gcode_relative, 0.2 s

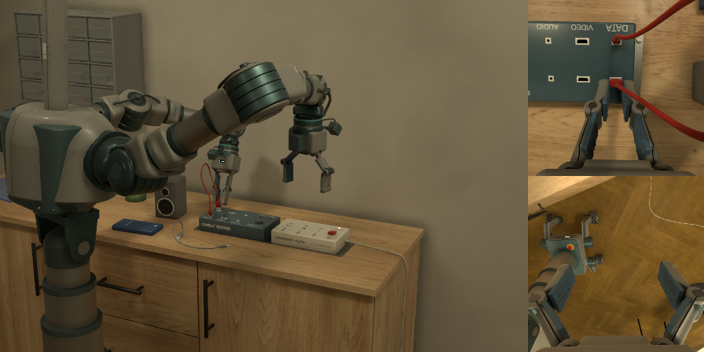R 379 -397 272, 0 0 -100, 0 -100 0, 96. L 595 108 74, -37 -14 -92, -28 96 -4, 14. Base. Camera -877 -1435 785, 70 65 -29, 68 -73 0

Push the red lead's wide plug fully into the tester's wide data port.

T2 G91 G1 X-0.5 Y-0.8 Z-0.1 A1.9 B-0.4 C0.1 S0.0
